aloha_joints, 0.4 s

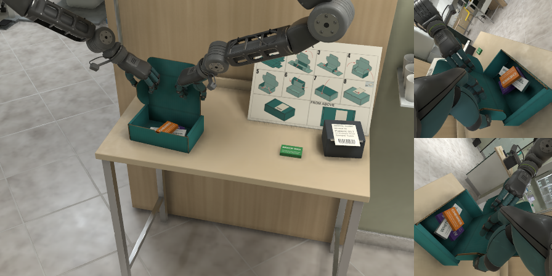R joints -1 46 -87 112 -27 -28 6, 96 -46 955, 37 4 -93, -9 100 0, 44, tips 13 17 124, 21 75 125, 4 76 125, -11 84 121. L joints -53 35 -28 113 36 -15 -83, 84 132 952, 37 2 -93, -7 100 -1, 31, tips 13 -26 123, 20 -72 125, 4 -73 125, -12 -75 121. Torso joints 687. Base. Camera -1166 -656 1807, 74 33 -59, 40 -92 -1
[-0.922, 0.617, -0.481, 1.980, 0.621, -0.262, -1.441, 0.33, 0.013, -0.026, 0.123, 0.020, -0.072, 0.125, 0.004, -0.073, 0.125, -0.012, -0.075, 0.121, -0.022, 0.811, -1.525, 1.955, -0.476, -0.483, 0.098, 0.46, 0.013, 0.017, 0.124, 0.021, 0.075, 0.125, 0.004, 0.076, 0.125, -0.011, 0.084, 0.121, 0.687, 0.000, 0.000, 0.000]

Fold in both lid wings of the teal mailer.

[-0.988, 0.496, -0.417, 1.984, 0.560, -0.278, -1.405, 0.29, 0.016, -0.031, 0.123, 0.021, -0.068, 0.125, 0.004, -0.072, 0.125, -0.013, -0.068, 0.121, -0.108, 0.776, -1.459, 1.954, -0.536, -0.547, 0.186, 0.22, 0.016, 0.038, 0.120, 0.020, 0.065, 0.123, 0.004, 0.071, 0.124, -0.013, 0.071, 0.122, 0.687, 0.000, 0.000, 0.000]
